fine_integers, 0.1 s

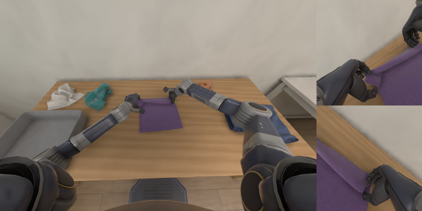R 632 -101 827, -11 8 -99, 99 14 -9, 34, tips 15 22 124, 21 71 125, 3 71 125, -13 72 122, -28 74 109. L 577 141 857, 40 -13 -91, -91 6 -41, 45, tips 15 -17 124, 21 -76 125, 4 -78 125, -13 -78 122, -27 -80 109. Base. Head 0 52. Camera 109 0 1427, 62 0 -79, 0 -100 0
63173,-10065,82664,-19718,-22719,132,3361,1482,2238,12441,2086,7100,12545,344,7097,12538,-1289,7171,12162,-2752,7422,10894,57737,14075,85662,-19410,21228,-5447,4518,1467,-1662,12421,2063,-7580,12511,435,-7782,12507,-1272,-7767,12164,-2724,-7956,10902,0,0,0,-16,9021

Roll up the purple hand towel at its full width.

63107,-10582,82312,-19738,-22684,226,3438,1484,2216,12452,2111,7214,12479,347,7203,12599,-1294,7188,12166,-2731,7456,10870,58049,12935,85990,-19460,21298,-5228,4921,1471,-1555,12421,1970,-8036,12515,425,-7705,12515,-1272,-7964,12164,-2724,-8152,10902,5,1,-2,5,9022
